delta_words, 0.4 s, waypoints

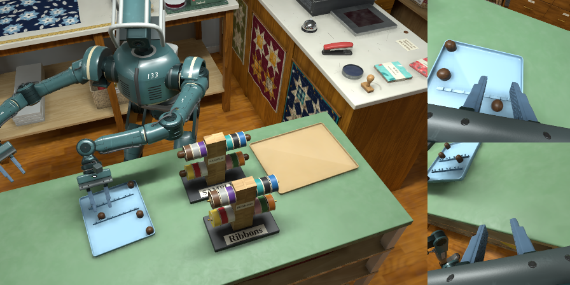R -755 1160 925, 60 64 -48, -69 11 -71, 39. L -391 1127 762, 24 69 -68, -93 -4 -37, 39. Base. Camera 1219, 0 73 69, 100 1 0

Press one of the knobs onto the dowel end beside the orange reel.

R right 0 tipaway 0 L left 24 down 38 away 25 tipnear 3 cw 2 tipright 3
